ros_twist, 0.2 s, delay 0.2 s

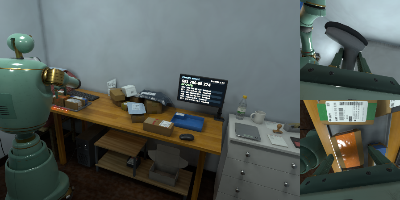R 528 13 100, 0 1 -100, 98 -19 0, 101. L 477 216 426, 14 -90 42, 40 44 80, 39. Base. Camera -1092 -1000 786, 93 9 -37, 12 -99 6

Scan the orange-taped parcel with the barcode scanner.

right_twist: {linear: {x: 0.001, y: -0.001, z: -0.037}, angular: {x: 0.00, y: 0.00, z: 0.00}}
right_gripper: {position: 0.101}
left_twist: {linear: {x: 0.000, y: 0.000, z: 0.000}, angular: {x: 0.00, y: 0.00, z: 0.00}}
left_gripper: {position: 0.029}
cmd_vel: {linear: {x: 0.000, y: 0.000}, angular: {z: 0.00}}
